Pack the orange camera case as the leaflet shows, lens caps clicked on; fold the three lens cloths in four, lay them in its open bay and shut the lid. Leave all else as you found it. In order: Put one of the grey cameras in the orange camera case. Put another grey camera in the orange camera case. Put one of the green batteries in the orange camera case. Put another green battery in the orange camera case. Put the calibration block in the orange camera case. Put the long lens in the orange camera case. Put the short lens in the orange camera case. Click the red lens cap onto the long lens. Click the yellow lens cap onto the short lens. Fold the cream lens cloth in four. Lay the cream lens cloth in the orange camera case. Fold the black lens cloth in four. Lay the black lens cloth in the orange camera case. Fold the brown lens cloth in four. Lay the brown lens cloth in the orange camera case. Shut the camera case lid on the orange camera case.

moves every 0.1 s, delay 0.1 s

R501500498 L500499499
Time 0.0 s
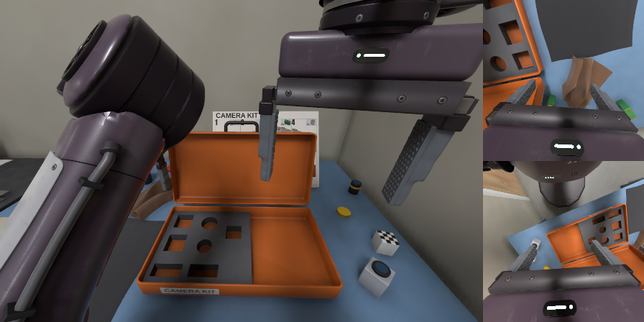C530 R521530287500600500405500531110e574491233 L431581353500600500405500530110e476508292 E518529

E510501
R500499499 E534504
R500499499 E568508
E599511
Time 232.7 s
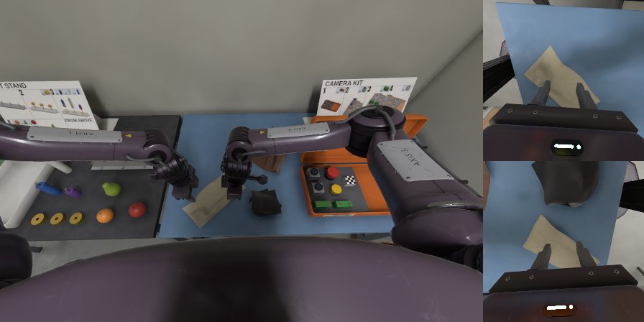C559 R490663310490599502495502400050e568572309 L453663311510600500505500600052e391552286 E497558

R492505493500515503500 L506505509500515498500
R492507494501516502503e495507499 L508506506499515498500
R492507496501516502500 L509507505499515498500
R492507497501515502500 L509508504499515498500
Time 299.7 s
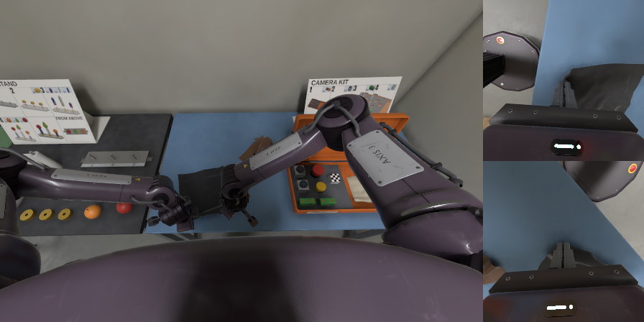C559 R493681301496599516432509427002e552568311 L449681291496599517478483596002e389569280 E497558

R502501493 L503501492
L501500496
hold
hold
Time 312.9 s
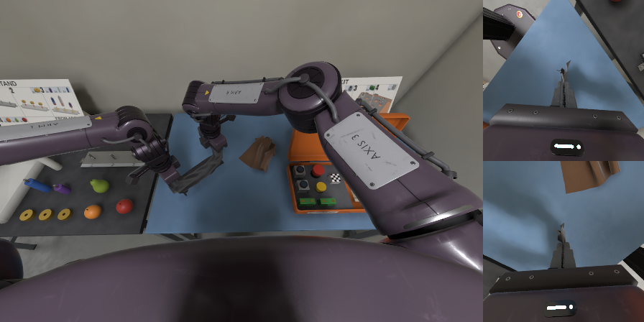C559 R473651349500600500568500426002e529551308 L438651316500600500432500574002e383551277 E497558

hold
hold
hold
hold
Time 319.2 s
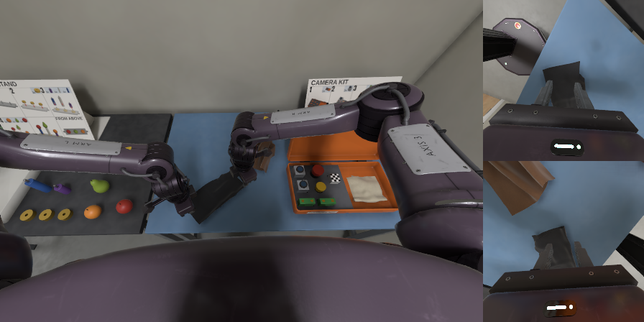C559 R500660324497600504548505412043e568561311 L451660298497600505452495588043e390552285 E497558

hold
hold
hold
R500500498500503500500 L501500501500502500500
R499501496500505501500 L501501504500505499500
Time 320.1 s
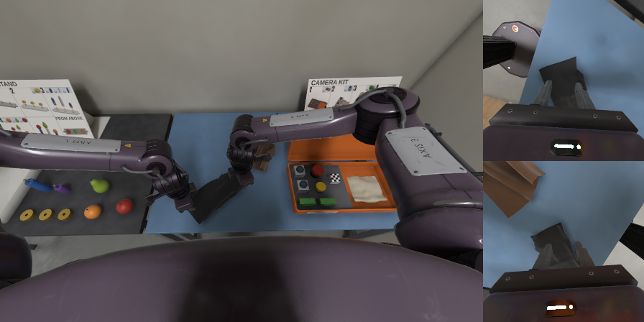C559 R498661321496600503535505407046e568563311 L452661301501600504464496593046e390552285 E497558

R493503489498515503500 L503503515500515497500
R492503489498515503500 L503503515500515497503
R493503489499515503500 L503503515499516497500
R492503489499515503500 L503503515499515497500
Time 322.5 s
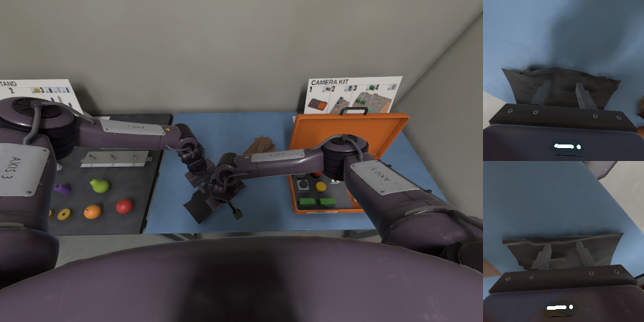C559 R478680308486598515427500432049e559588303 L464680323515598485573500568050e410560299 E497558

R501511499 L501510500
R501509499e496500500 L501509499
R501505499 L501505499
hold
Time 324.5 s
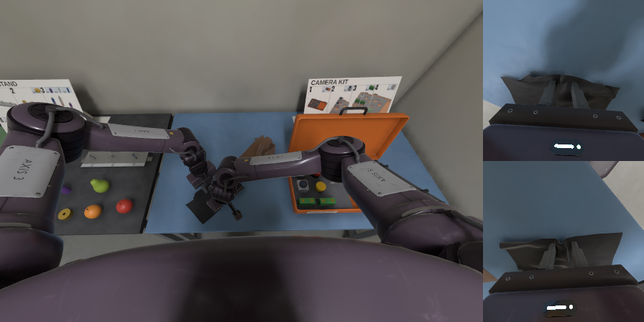C559 R478683308485598515427500432031e558588303 L464683324514598485574500568032e412563300 E497558

L500502499500500500490
R502503500500500500496 L500502498500500500496
hold
R502503499500501499496
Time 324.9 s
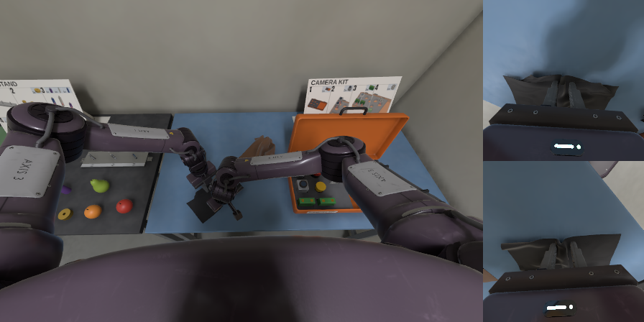C559 R478683309485598515427499432028e558589303 L464683324514598485574500568022e412563300 E497558

hold
R501503499500500500497
L500502498500500500497
hold
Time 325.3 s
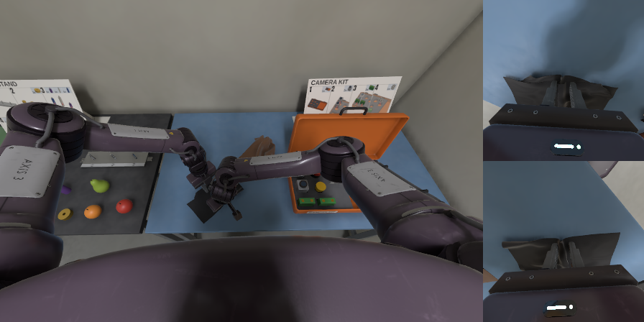C559 R477683308486598515426500432022e558589303 L464683324514598485574499568025e412563300 E497558

hold
hold
hold
R502503500500500500496 L500502499499500500496
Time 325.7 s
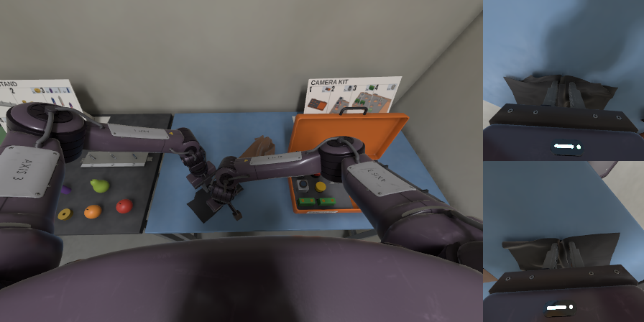C559 R477683308485598515426500432022e558589303 L464683323514598485574499568022e412563300 E497558

hold
L500502499500500500496
hold
R502503499500500499496 L500502498500500500497
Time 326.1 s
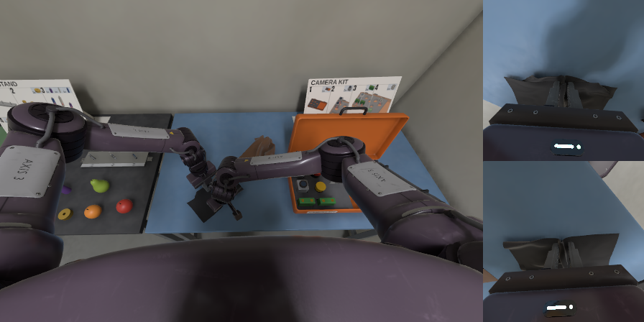C559 R477683309485598515427499432018e558589303 L464683324514598485574500568015e412563300 E497558

hold
R502503500500500500497
hold
R502503499500500500497 L500502499500500500497
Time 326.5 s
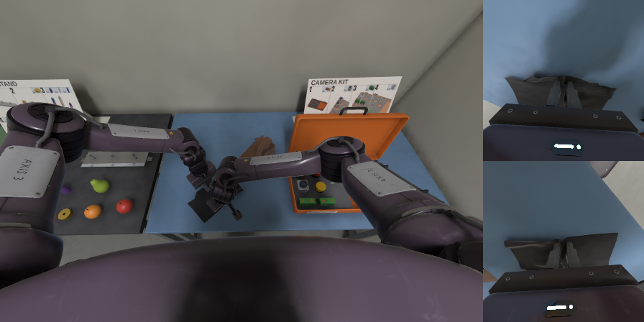C559 R478683308485598515427499432012e558589303 L464683323514598485574500568013e412563300 E497558

L500502499500500500497
R502503500500500500497 L500502498500500500497
hold
hold
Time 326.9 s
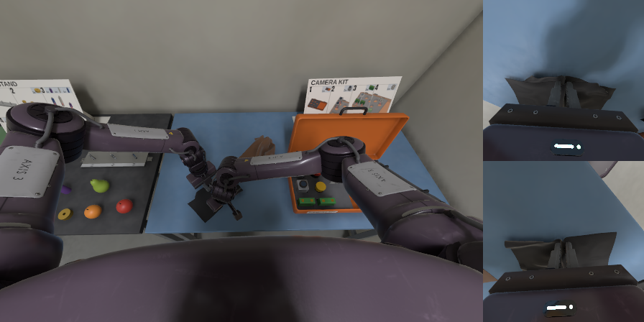C559 R477683308485598515427499432009e558589303 L464683324515598485574499568011e412563300 E497558

R502503499501500499497
hold
R502503499
hold
L500502499500500501496
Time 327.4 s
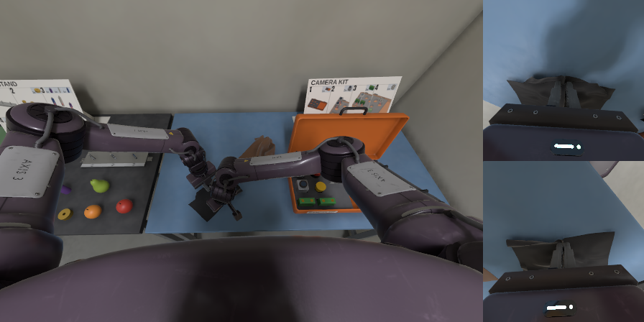C559 R477683309486598516427500432003e558589303 L464683323515598485574499568011e412563299 E497558

R502503499499500500506 L500501499
hold
hold
hold
hold
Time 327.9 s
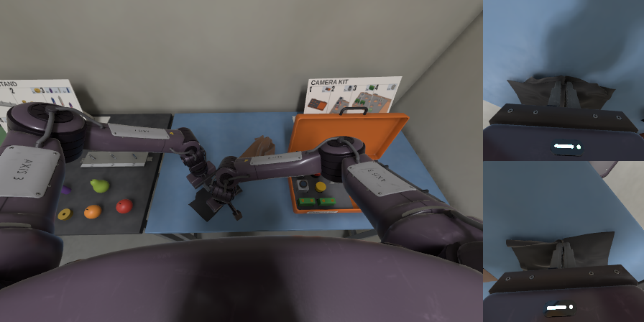C559 R477683308485598515427500432003e558589303 L464683323514598485574500567010e412563300 E497558

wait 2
L500500498500500500510
L500499498500500500509
hold
L501499500
L502499501
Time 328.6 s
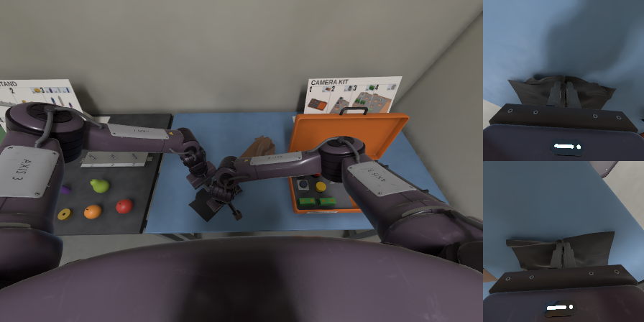C559 R477683308485598515427500432003e558589303 L464683323514598485574500567018e412563299 E497558

L504499502
L504500502
hold
hold
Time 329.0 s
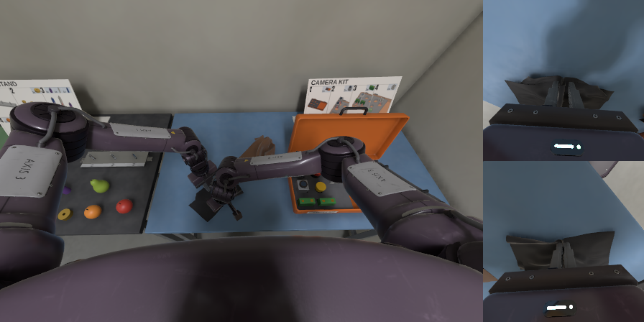C559 R477683308485598515427499432003e558589303 L465683324514598485574500567019e413563300 E497558

L500500499500500500491
L500500500500500500491
L501500500500500500491
L501500499500500500493
L501500499500500500495
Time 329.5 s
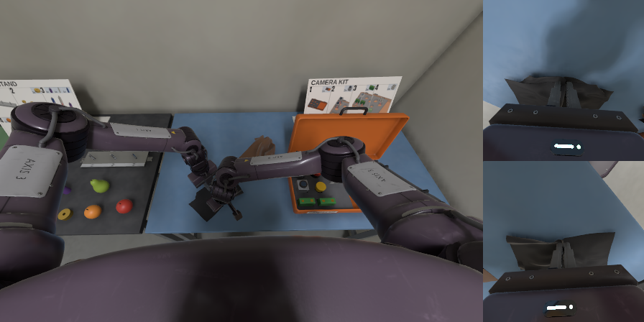C559 R477683308485598515427500432003e558589303 L465683324514598485574500567011e413563300 E497558

L500500499500500500495
L500500499500500500495
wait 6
L501500499
hold
hold
R502497499 L500495499
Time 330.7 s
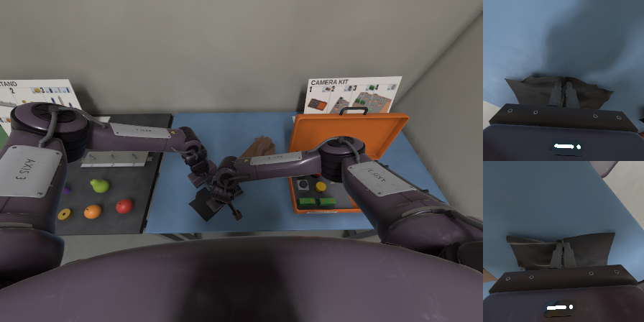C559 R477683308485598515427500432003e558589303 L465683324514598485574500568009e413563300 E497558

R503492499 L500490498
R502487500 L500487498
R501485500 L500486498
R501485499 L500486498
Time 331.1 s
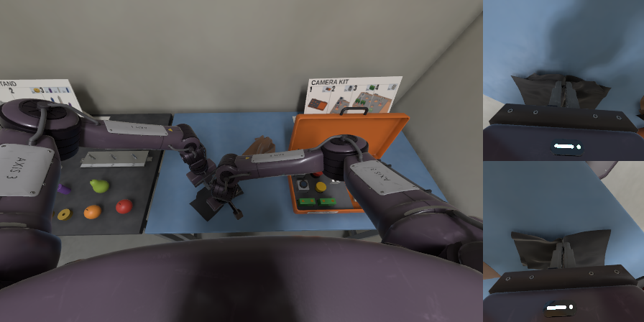C559 R478678308486598515427500432003e559587303 L465678323514598485574500567008e410560299 E497558

R501486499 L499486498
R502488499 L499488498
R501490500 L500491499
R501494500 L501494499
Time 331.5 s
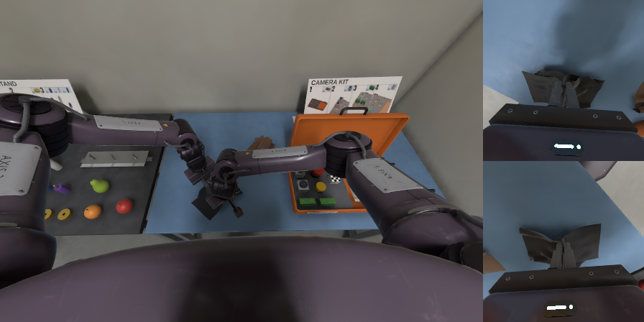C559 R478673308486598515427500432003e560585304 L464673323514598485574499568008e408557298 E497558

hold
hold
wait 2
R501493499 L500493498500499500500
R501485499501499500500 L500485498500498500500
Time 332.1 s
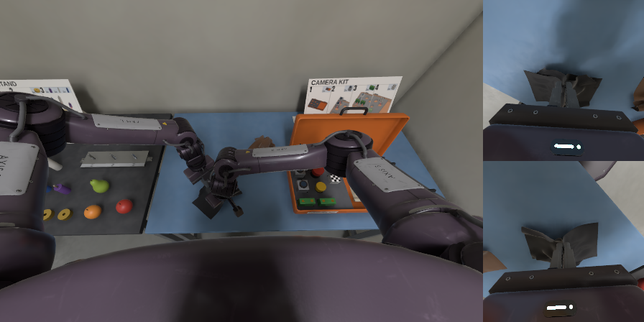C559 R478672308486598515427500432003e560585304 L464672323514598485574500568008e408556298 E497558

R501481499501498500500 L500481498500498500500
R501479498500498500500e501488506 L500479498500498500500
R501479499500498500500e499487506 L500479498500498500500
R501480499500498500500e498484507 L500479499500498500500
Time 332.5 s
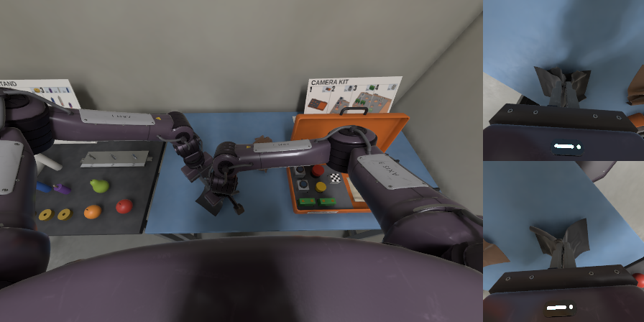C559 R478665308485598515428500430003e561582306 L464665323515598485572500570008e405553297 E497558

R502481499500498500500e498479508 L500481498500498500500
R502482500499497500500e499476508 L501482498500498500500
R503483500499496500500e500477507 L502483497500497501500
R505484500500495500500e503482505 L503484497500495501500
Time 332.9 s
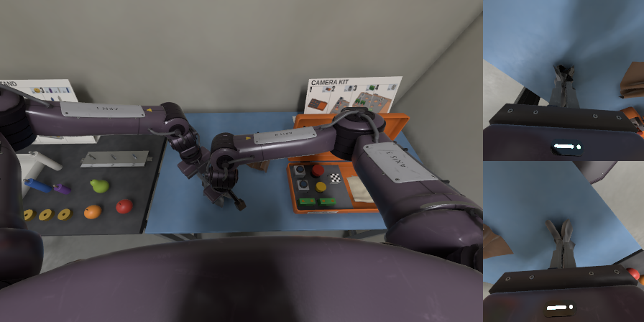C559 R479656309484598514431500427003e561571310 L464655323516598486569499572008e402547295 E497558

R507485501500493500500 L505485496500492500500
R507486501500490500500 L506486496500490500500
R509488502500489500500 L507489496500489500500
R510490503500489500500 L508490495500489500500
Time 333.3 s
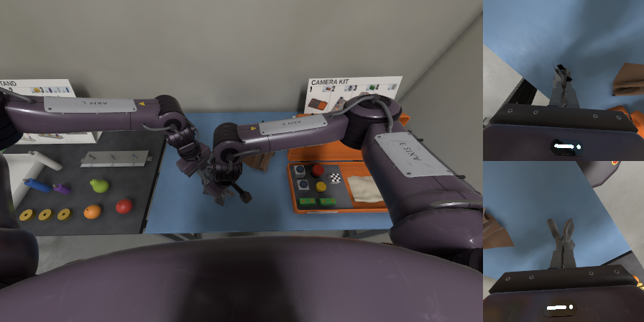C559 R481650309483598512439500420003e564566311 L465649321517598488560500580008e400546293 E497558

R510490503500490500500 L508490495500490500500
R509490502500490500500 L507490496500490500500
R509490502500489500500 L507490496500489500500e499497499
R510490502500489500500 L508490495500489500500e500495500
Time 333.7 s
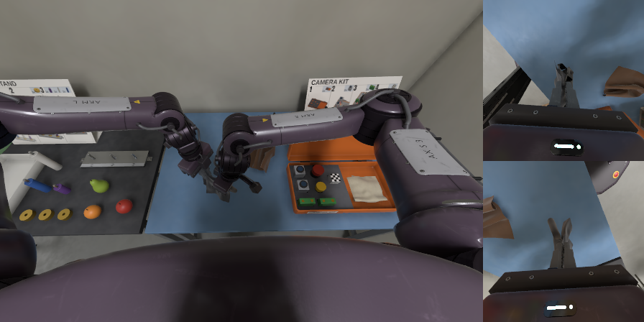C559 R485645311481598509455500411003e571562310 L469645320519598491544500590008e398545291 E497558

R510490502500490500500 L508490495500490500500
R510491503500490500500 L507491495500490500500
R510491503500489500500 L507491495500489500500
R510490502500489500500 L507490495500489500500
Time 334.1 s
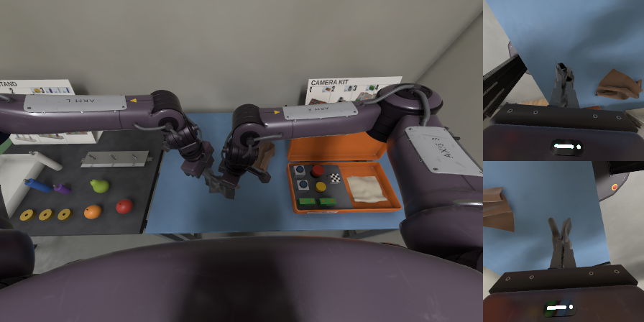C559 R489642313480598506469500405003e575560310 L471641318520598494531500595006e397544291 E497558

R510490502500489500500 L508490495500490500500
R509490502500489500500 L507490496500490500500
R510490502500490500500 L507490495500489500500
R510490502500490500500 L507490496500489500500
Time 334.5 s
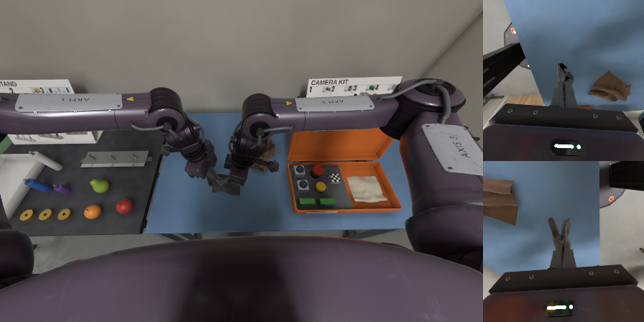C559 R493637314479598503485500401003e579557309 L474637317520598497515500599003e396544291 E497558

R510490503500489500500 L507490495500490500500
R509491503500489500500 L507490495500490500500
R509491502500490500500e505490499 L506491495500490500500
R509491501500491499500e504485499 L506491496500491500500
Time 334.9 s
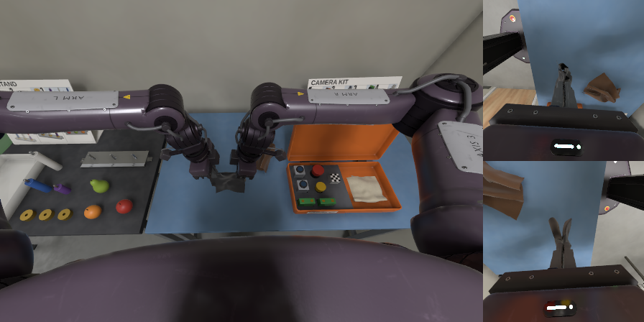C559 R497633316479598499502500400003e583554307 L477633315521598501499500600003e397543291 E497558

R507493501500493499500e503485499 L505493497500493500500e502495502
R504495501500496500500e503489500 L503495497500495500500
R503498500500498500500e502494500
hold
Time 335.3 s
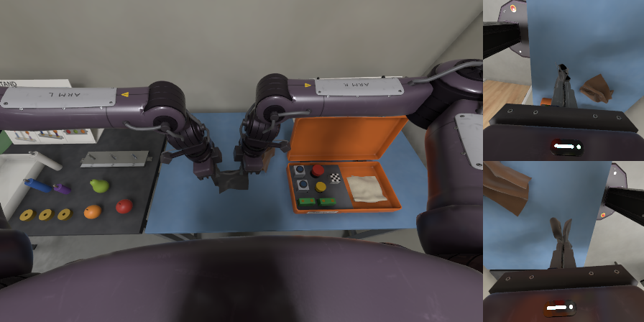C559 R500631317479598497513500401003e585548307 L479631314521598503487500599003e397542291 E497558

hold
hold
hold
hold
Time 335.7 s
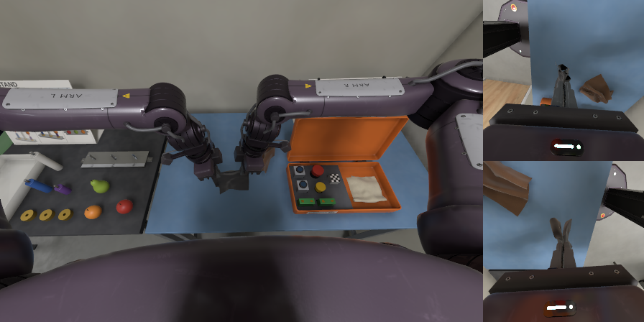C559 R500631317479598497513500401003e585548307 L479631314521598503487500599003e397542291 E497558

hold
hold
hold
hold
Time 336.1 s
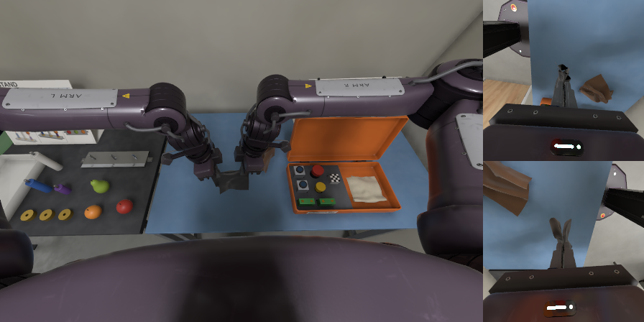C559 R500631317479598497513500401003e585548307 L479631314521598503487500599003e397542291 E497558

hold
B501496496
B504487486
B507475472
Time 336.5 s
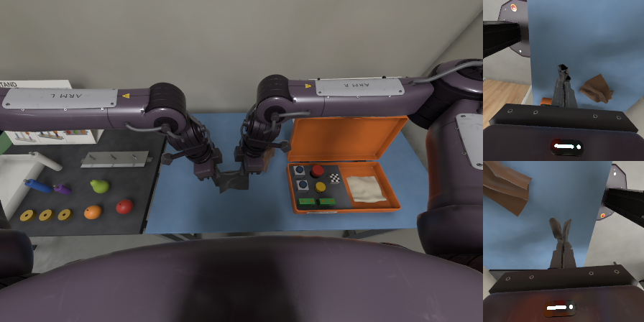C559 R501631317480598497513500401003e588548307 L480631314521598503487500599003e400542293 E497558

B510464460
B512455450
B514448443
R502499498 B515443438
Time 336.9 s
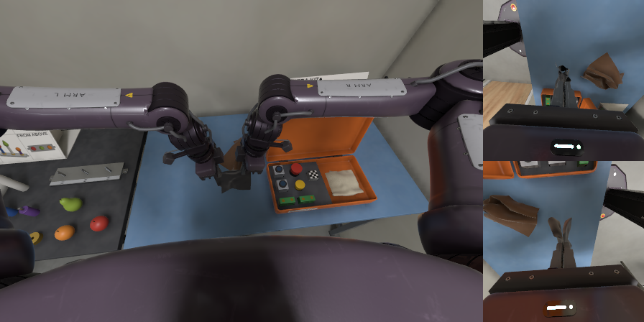C559 R502631317480598497513500401003e588548307 L481631315521598503487500599003e400542292 E497558

B515442436
B514443437
B513447441
B512452447
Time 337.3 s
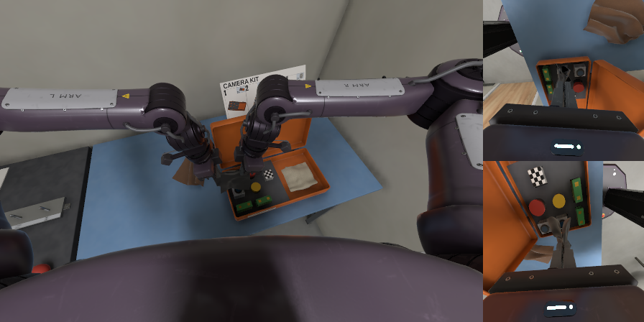C559 R500631316479598497513499401003e585548306 L479631314521598503487500599003e397542290 E497558

B511460456
B508470466
B505482479
B502493492
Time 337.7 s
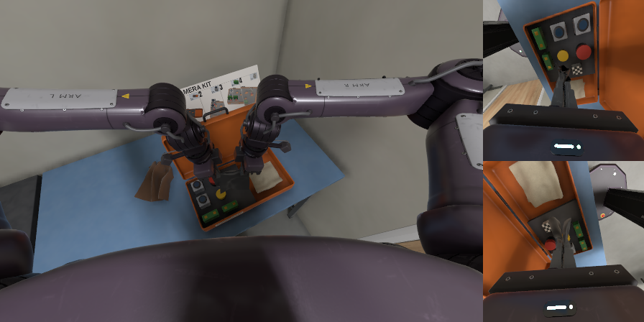C559 R499631316479598497513500401003e583548306 L478630314520598503487500599003e395542290 E497558

hold
hold
hold
hold
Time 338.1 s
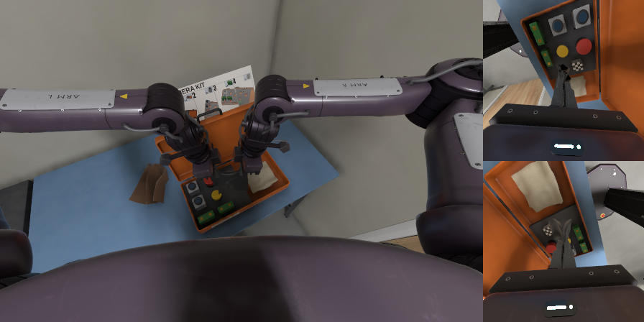C559 R500631317480598497514500401003e585548307 L479631314521598503487500599003e397542291 E497558

hold
hold
hold
hold
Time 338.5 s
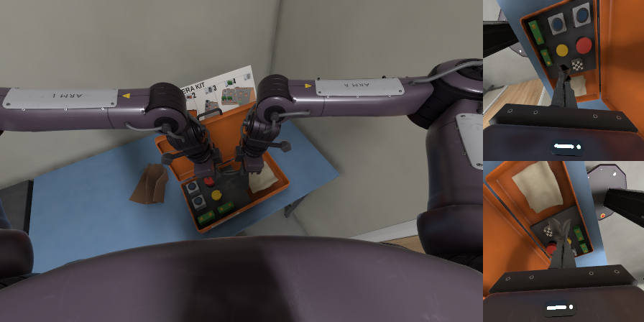C559 R500631317479598497513499401003e585548307 L479631314521598503487500599003e397542291 E497558

hold
hold
hold
hold
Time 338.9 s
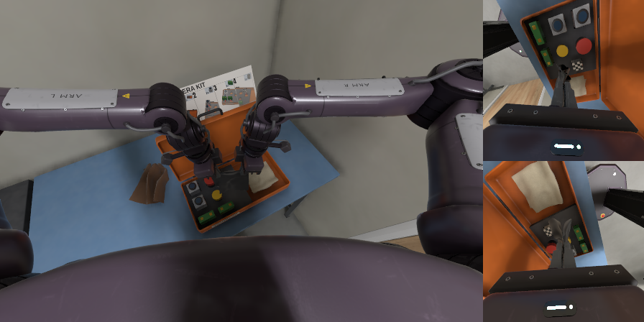C559 R500631317479598497513500401003e585548307 L479631314521598503487500599003e398542291 E497558

hold
R504501506501498500500 L504501504501498500500
R507502514502496500500 L508503511502496501500
R510504522503494501500 L512504518502494501500
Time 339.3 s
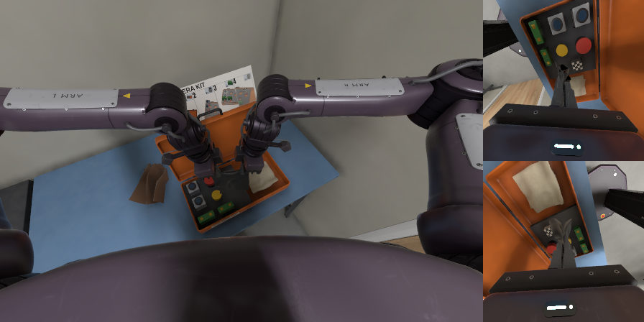C559 R501631318479598497515500401003e586548307 L480631315521598504486499599003e398542292 E497558

R514505528503493501500 L516505523503492501500
R516506532503492501500 L518506526504491501500
R516506534504491502500 L518506527504491501500
R515506533505490502500 L518506527504491501500
